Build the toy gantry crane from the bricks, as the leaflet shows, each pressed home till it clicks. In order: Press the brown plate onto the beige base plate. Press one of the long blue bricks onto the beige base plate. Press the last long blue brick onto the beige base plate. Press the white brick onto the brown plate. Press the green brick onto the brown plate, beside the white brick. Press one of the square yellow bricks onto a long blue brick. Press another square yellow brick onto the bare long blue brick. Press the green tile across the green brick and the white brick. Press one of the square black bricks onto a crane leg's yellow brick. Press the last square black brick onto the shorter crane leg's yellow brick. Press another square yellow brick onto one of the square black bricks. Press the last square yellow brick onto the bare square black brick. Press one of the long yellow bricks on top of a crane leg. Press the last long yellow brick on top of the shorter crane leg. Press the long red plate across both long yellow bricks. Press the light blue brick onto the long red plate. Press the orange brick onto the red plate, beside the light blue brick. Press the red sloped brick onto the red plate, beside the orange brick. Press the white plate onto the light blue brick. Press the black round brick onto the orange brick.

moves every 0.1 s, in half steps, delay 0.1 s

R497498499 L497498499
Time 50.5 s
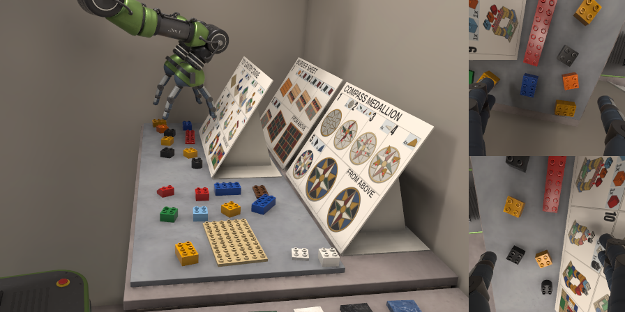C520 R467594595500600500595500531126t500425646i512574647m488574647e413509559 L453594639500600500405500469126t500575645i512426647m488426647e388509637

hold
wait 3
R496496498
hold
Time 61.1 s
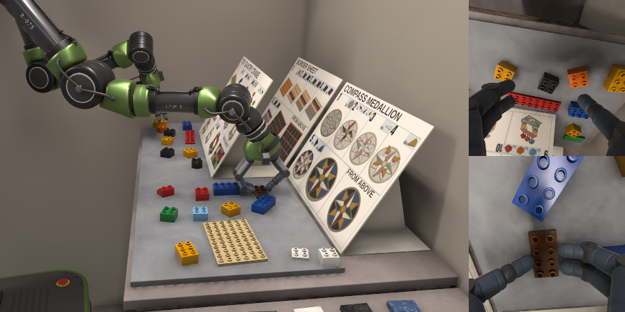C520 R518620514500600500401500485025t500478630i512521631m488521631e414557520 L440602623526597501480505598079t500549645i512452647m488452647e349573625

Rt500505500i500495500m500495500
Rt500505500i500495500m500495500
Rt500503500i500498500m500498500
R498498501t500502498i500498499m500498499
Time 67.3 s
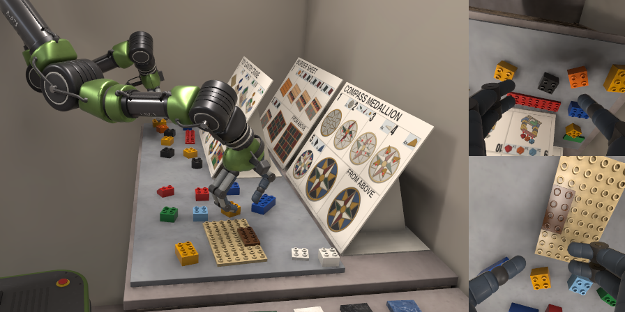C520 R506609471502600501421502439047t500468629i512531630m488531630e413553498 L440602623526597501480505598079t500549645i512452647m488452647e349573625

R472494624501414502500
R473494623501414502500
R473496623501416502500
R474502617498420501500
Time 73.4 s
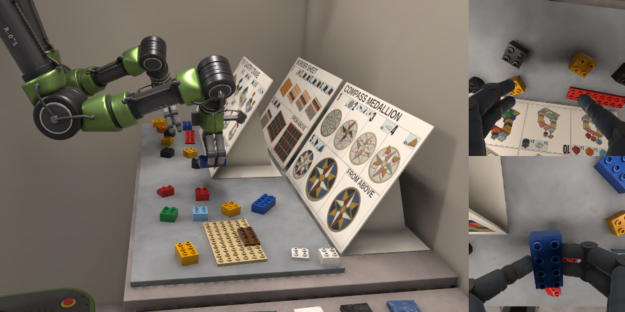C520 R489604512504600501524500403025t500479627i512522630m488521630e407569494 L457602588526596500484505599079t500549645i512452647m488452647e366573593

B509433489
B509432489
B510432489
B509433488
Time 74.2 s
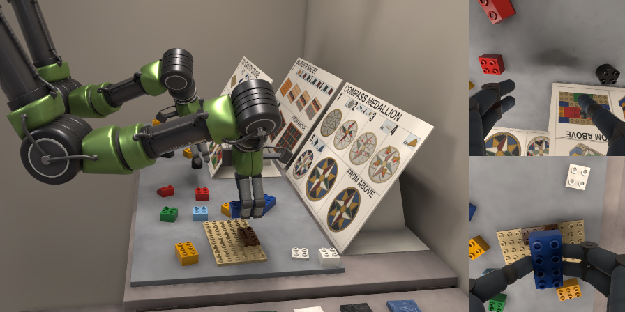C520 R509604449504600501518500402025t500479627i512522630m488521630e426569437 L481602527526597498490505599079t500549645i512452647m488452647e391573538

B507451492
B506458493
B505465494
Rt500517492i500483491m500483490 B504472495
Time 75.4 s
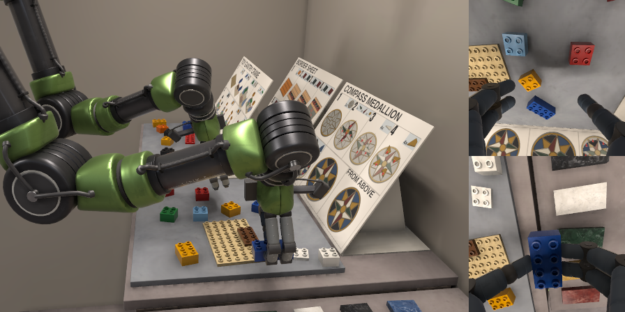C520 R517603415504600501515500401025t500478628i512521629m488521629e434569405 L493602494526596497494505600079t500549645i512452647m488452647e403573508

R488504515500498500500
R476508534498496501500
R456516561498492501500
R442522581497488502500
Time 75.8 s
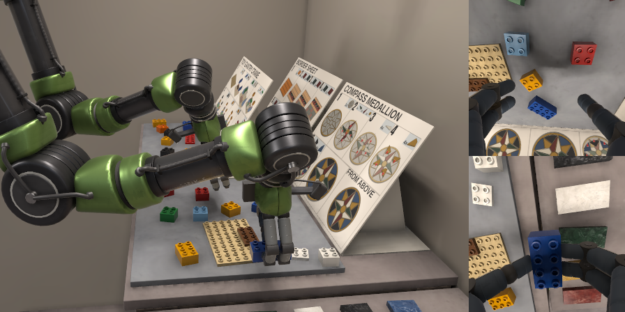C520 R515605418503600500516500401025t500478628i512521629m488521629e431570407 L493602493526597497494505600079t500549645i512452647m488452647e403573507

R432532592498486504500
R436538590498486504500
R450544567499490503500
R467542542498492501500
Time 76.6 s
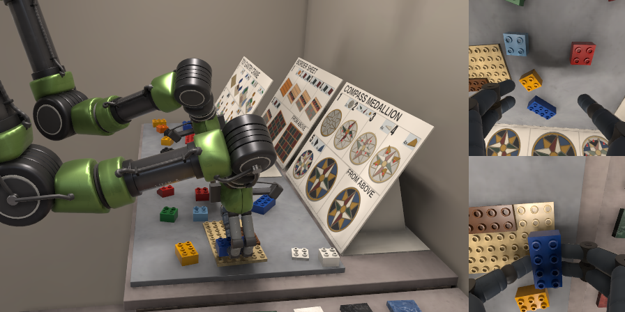C520 R502615437501600498526498404025t500478628i512521629m488521629e421574411 L493602494526597497494505600079t500549645i512452647m488452647e403573507

hold
R497506502503502501500
R495514503
R497518502
R497514502
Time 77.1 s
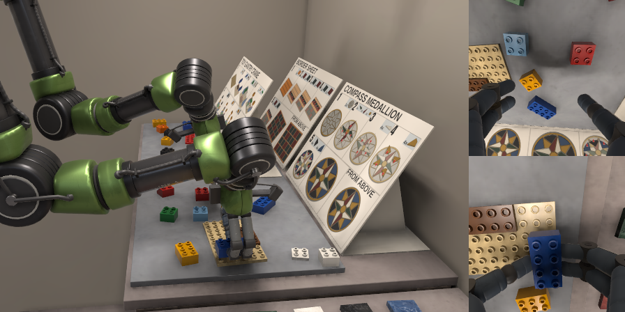C520 R502617437501600499526499403025t500478628i512521629m488521629e421574411 L493602494526597497494505600079t500549645i512452647m488452647e403573507

R496508500m500484492
R493506500
R493516500
R494528499
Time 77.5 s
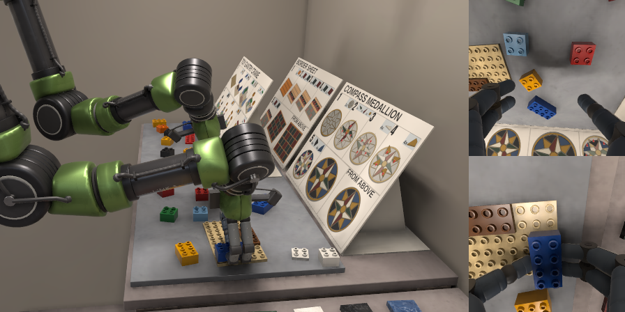C520 R501619437501600499526499403025t500478628i512521629m488521629e420574411 L493602494526597497494505600079t500549645i512452647m488452647e403573507

R494532499
R494532499t500520487i500485494m500485494
hold
R494524499499500503500
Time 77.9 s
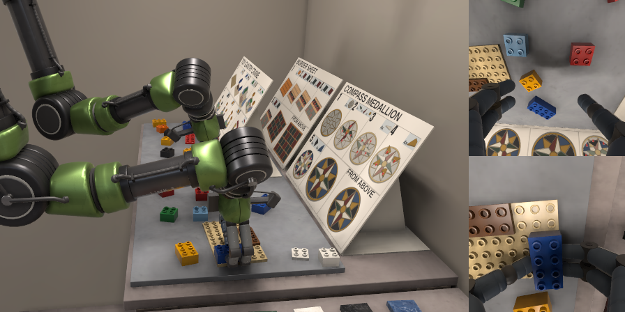C520 R501620438502600500526499403025t500479627i512521629m488521628e420574411 L492601494526596497494505600079t500549645i512452647m488452647e403573507

R497512499
R497500499
R499496498
hold
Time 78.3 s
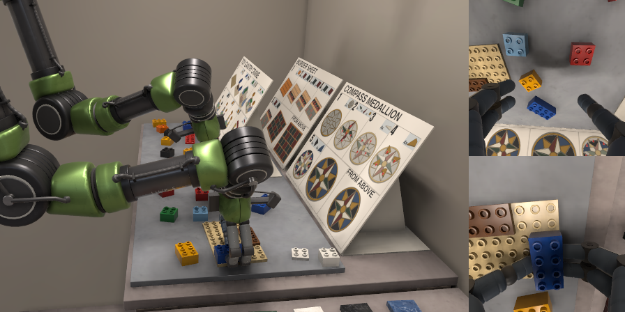C520 R501620438501600499525499403025t500480626i512522629m488522628e420574411 L493602494526597497494505600079t500549645i512452647m488452647e403573507

hold
hold
Rt500518490m500484493
R496502500
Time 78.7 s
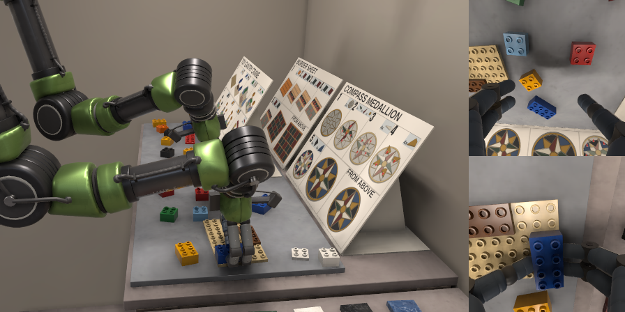C520 R501620437501600499525499403025t500480626i512522629m488522629e420574411 L493602494526597497494505600079t500549645i512452647m488452647e403573507

R496514500498500501500
R494528499497500499500
R494532499
R493534497
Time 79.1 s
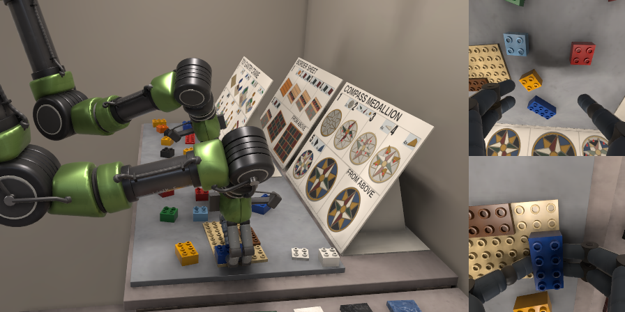C520 R501620438501600498525498403025t500480626i512522629m488522628e420574411 L493601494526596497494505600079t500549645i512452647m488452647e403573507

R493534497499500503500
R493530497
R496514498
R499500498
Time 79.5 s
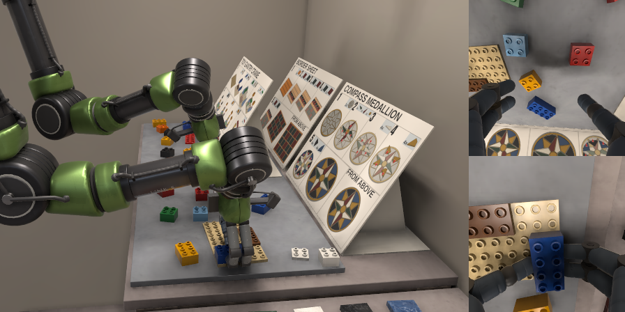C520 R501620438502600498525497403025t500480625i512522628m488522628e420574411 L492602494526596497494505600079t500549645i512452647m488452647e403573507

R499496498
hold
hold
hold
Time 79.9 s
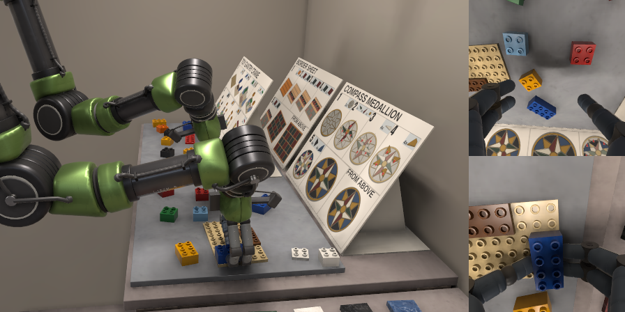C520 R502620437501600497525497403025t500479626i512522629m488521629e420574411 L493602494526597497494505600079t500549645i512452647m488452647e403573507

hold
R497498499t500515493i500488496m500488496
Rt500505498i500495499m500496499
R498496501t500499500i500501500m500501500
R498490501t500498500i500502500m500502500
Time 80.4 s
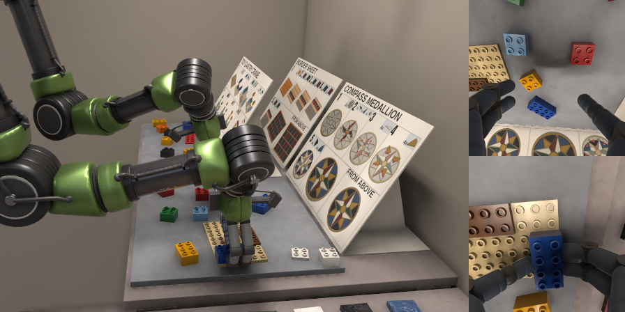C520 R502620437501600498525497403026t500479627i512522630m488522630e420574411 L493602494526597497494505600079t500549645i512452647m488452647e403573507

R498468501t500497499i500503499m500503499
R498448501t500497499i500504499m500504499
R498454501t500495501i500505500m500505500
Rt500495502i500504501m500504501
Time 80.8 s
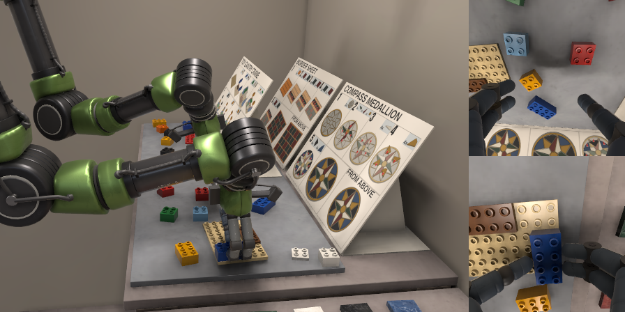C520 R502615437501600498525498403032t500476627i512525629m488525629e421574411 L493602494526597497494505600079t500549645i512452647m488452647e403573507

hold
Rt500498502i500501501m500501501
hold
Rt500503501i500496501m500496501
Rt500505500i500495500
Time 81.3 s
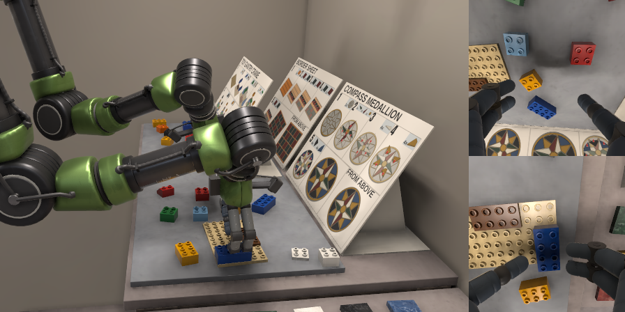C520 R501612437501600498525498403041t500470629i512529630m488529630e421574411 L493602494526597497494505600079t500549645i512452647m488452647e403573507

R498498501t500505500i500495500m500495500
Rt500505500i500495500m500495500
Rt500505500i500495500m500495500
R498498501503500501500t500505500i500495500m500495500
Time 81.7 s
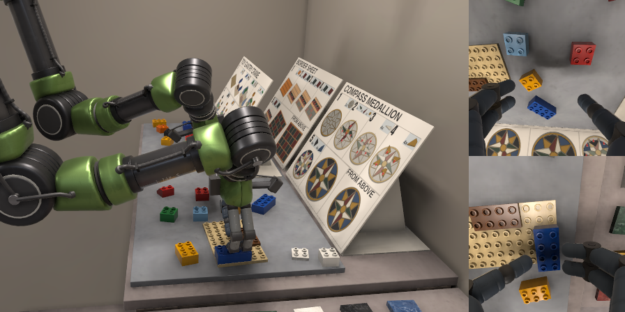C520 R502612438501600498525498403029t500476629i512523631m488523631e422574412 L493602494526597497494505600079t500549645i512452647m488452647e403573507

Rt500505500i500495500m500495500
R498500501t500505500i500495500m500495500
Rt500505500i500495500m500495500
Rt500505500i500495500m500495500
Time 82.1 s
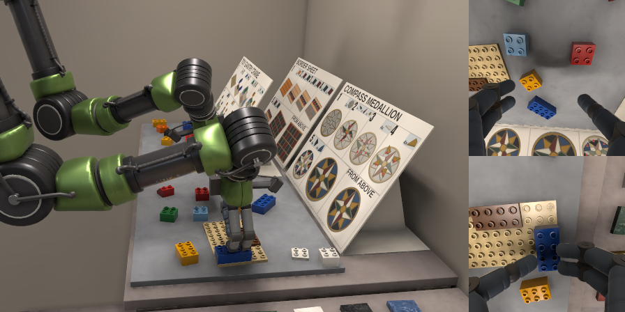C520 R502612438500600499525499403019t500482629i512518631m488518631e422574411 L493602494526597497494505600079t500549645i512452647m488452647e403573507

Rt500505500i500495500m500495500
R498498504503500501500t500504500i500495500m500495500
R498500504t500502499i500498499m500498499
R498504501t500507496i500494497m500494497
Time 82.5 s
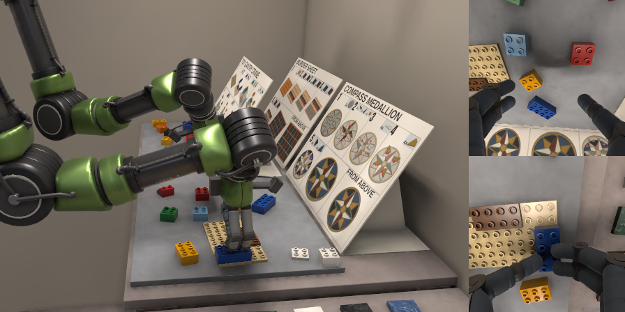C520 R502612438500600499526499403008t500487629i512512631m488512631e422574411 L493602494526597497494505600079t500549645i512452647m488452647e403573507

R498512501t500502499i500498499m500498499
R497526499t500505497i500496498m500496498
R498536501t500497503i500501502m500501502
R497534499t500497502
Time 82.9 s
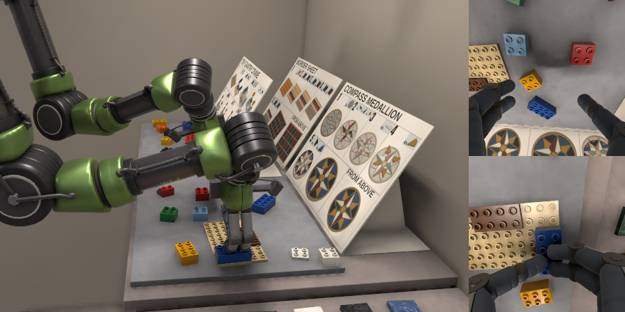C520 R502614438500600500526500403000t500492627i512509629m488509629e421574411 L493602494526597497494505600079t500549645i512452647m488452647e403573507

R497530499t500495505m500503503 L498500501
Rt500494505i500503503
R497526499t500493506i500504504m500504504
R497510499t500492507m500505505
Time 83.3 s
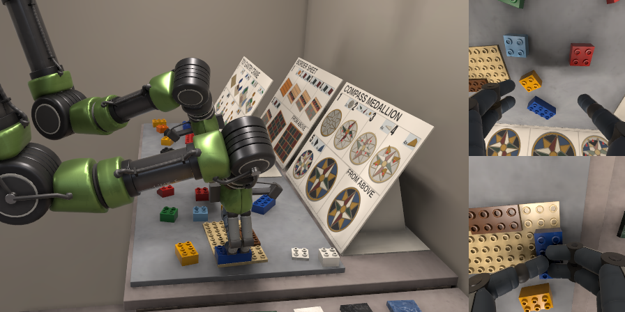C520 R502615438501600500526500403000t500493625i512508628m488507627e422573411 L492601494526596497494505600079t500549645i512452647m488452647e403573507

R497494499t500491508i500505505m500505506
R497492499t500490508i500505505m500506506
Rt500491507i500504504
Rt500492505i500501500
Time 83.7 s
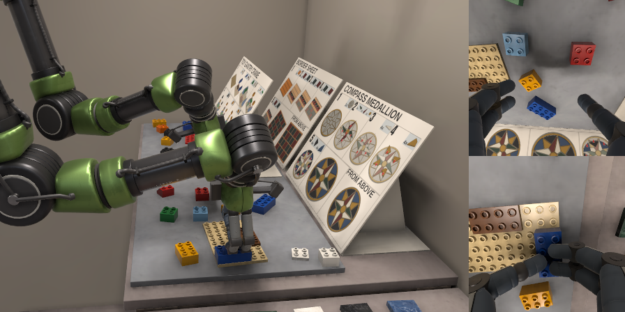C520 R502614438500600500525500403003t500490629i512511632m488510632e422574411 L493602494526597497494505600079t500549645i512452647m488452647e403573507

Ri500498498
Rt500502498
R496498500t500502496i500502498m500504500 L501500502500502500500
R496482500t500494496i500511499m500514499 L517500501500510504500
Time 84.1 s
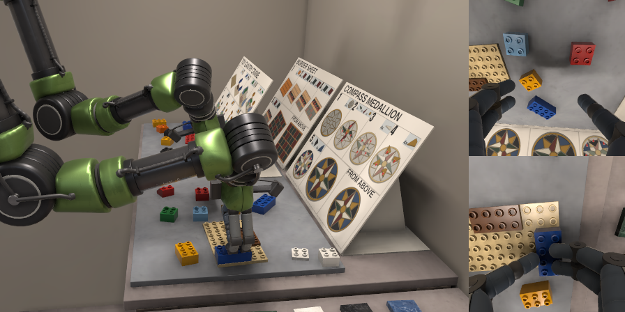C520 R502614438500600500526500403011t500483634i512511631m488512633e422574411 L493602494526596497494505600079t500549645i512452647m488452647e403573507

R501464497t500483498i500520500m500521499 L536502501502522511500
R525446487500506500500t500483499i500519500m500519498 L568504500503538517500
R554442473500512500500m500510498 L592508499507554522500
R582454461500516500500m500503499 L609512500509562525500
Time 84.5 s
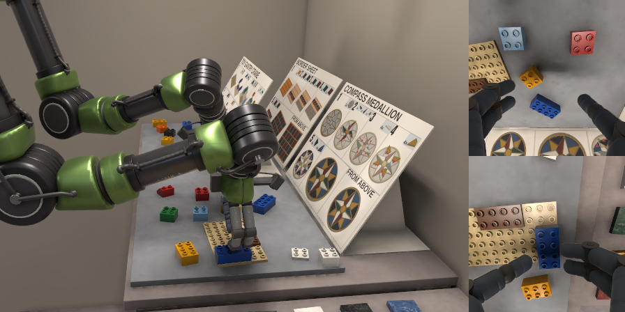C520 R504608437500600500524500403043t500470630i512528631m488531631e426572411 L501602493518598495509503600079t500549645i512452647m488452647e412570505

R593470453500516500500i500502500 L606520500511564526500
R582484458500512500500 L583528500513554520500
R560490467500510500500 L551530499510542512500
R532494483499506498500 L521522499506524506500
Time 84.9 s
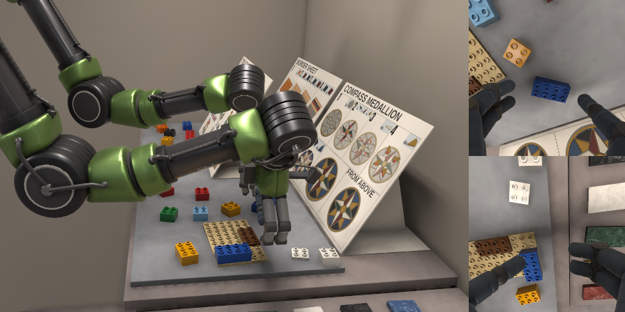C520 R518603430499600501516501401048t500467629i512532630m488532630e436568410 L516606493503600498540501592079t500549645i512452647m488452647e425563503

hold
L498502501
hold
hold
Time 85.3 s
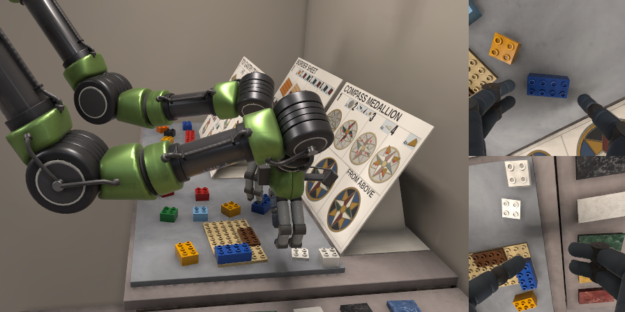C520 R522603427500600500513500401048t500467629i512532630m488532631e440566409 L519609493500600500550500587079t500549645i512452647m488452647e428561502

hold
hold
L497518502t500495500i500505500m500505500
L497536502
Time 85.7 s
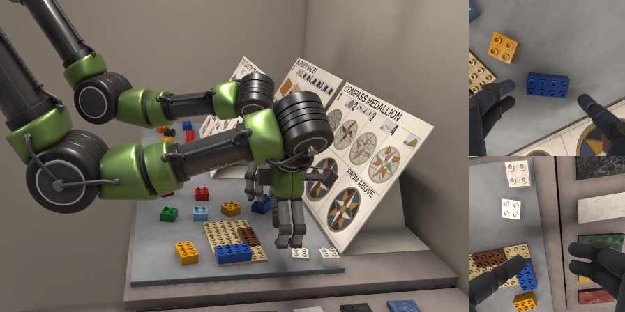C520 R522603427500600500513500401048t500467629i512532630m488532631e440567409 L519609493500600500549500587079t500549645i512452647m488452647e428561502

L498544504t500494500
L499534503t500495500i500505500m500505500
L498518501t500495500i500505500m500505500
Lt500495500i500505500m500505500
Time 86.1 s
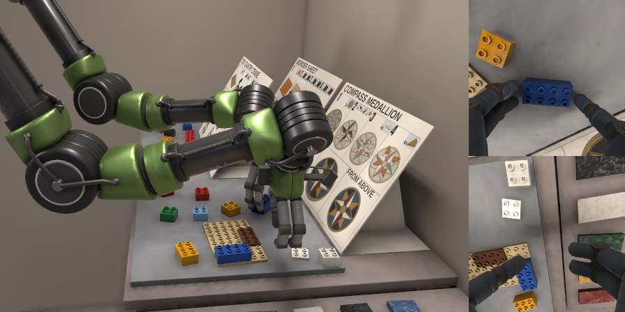C520 R522603427500600500513500401048t500467629i512532630m488532631e440567409 L519615493500600500549500587068t500543645i512457647m488457647e428561502

Lt500495500i500505500m500505500
Lt500499500i500505500m500505500
L498500501t500494499
Lt500481496i500514498m500514498
Lt500468491i500523495m500523495
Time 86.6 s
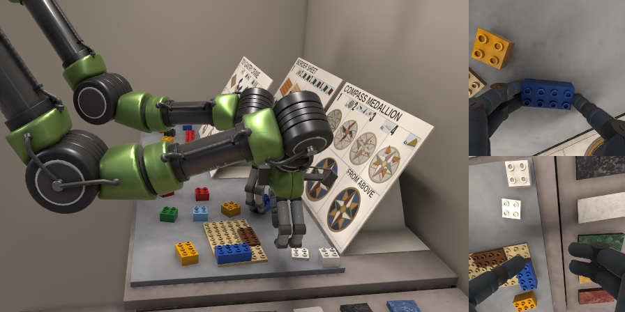C520 R522603427500600500513500401048t500467629i512532630m488532631e440567409 L519616493500600500549500587060t500539645i512462647m488462647e427562502

L498496501t500465488i500527493m500527493
L497486502500502500500t500465488i500529492m500529492
L494472499500506500500m500530492
L483460487500518500500t500466489i500530492
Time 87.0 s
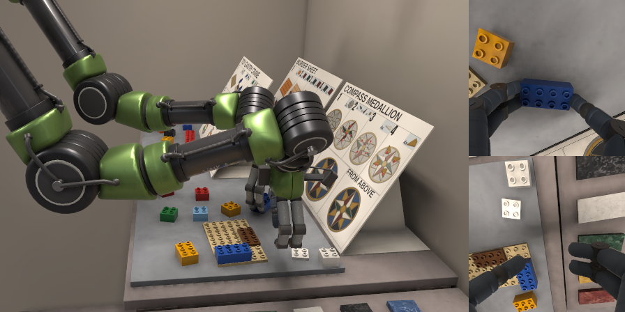C520 R522603427500600500513500401048t500467629i512532630m488532631e440567409 L519615493500600500550500587057t500536644i512462647m488462647e427561503

L468454471500532500500
L445462447501548502500
L427470428501560502500
L414482415501568502500
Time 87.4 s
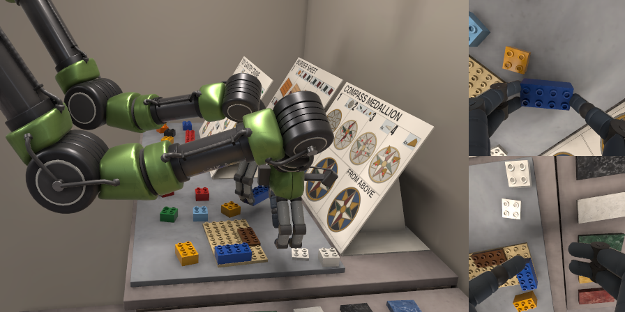C520 R522603427500600500513500401048t500467629i512532630m488532631e440567409 L513608487500600500567500574057t500536644i512462647m488462647e422565502

L411488414501570502500
L420498421501564502500
L431506432500554500500
L452518454498540501500
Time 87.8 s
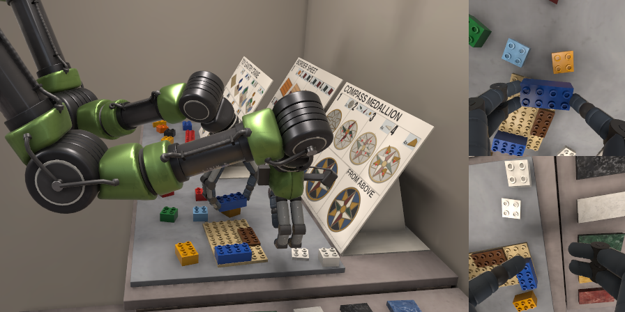C520 R522603427500600500513500401048t500467629i512532630m488532631e440567409 L498607473499600502591500542057t500536644i512462647m488462647e409570502

L470524474498528501500
L486518490498516501500
hold
L497502499
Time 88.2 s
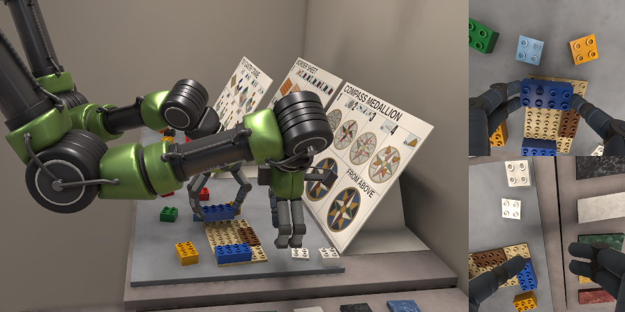C520 R522603427500600500513500401048t500467629i512532630m488532631e440566409 L494610468499600502597500526057t500536644i512462647m488462647e403573503

hold
hold
L501510502497502499500
L506520501494504501500
L504524502
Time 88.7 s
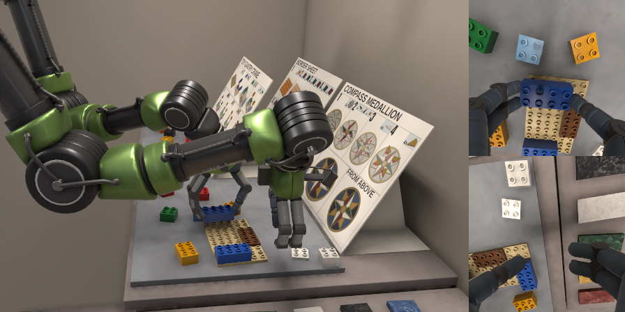C520 R522603427500600500513500401048t500467629i512532630m488532631e440566409 L494611467499600501597500526057t500536644i512462647m488462647e403573503

L501516502496502500500
L497508502
L492506503
L492518503
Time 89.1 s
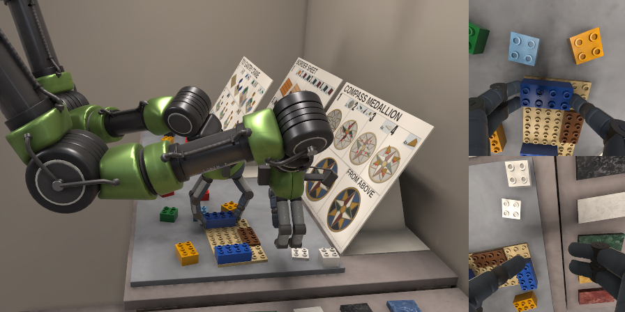C520 R522603427500600500513500401048t500467629i512532630m488532631e440566409 L494614468499600499597501524057t500536644i512462647m488462647e403573504

L492530503
L493534504
L493536504i500529493m500529493
L493536504
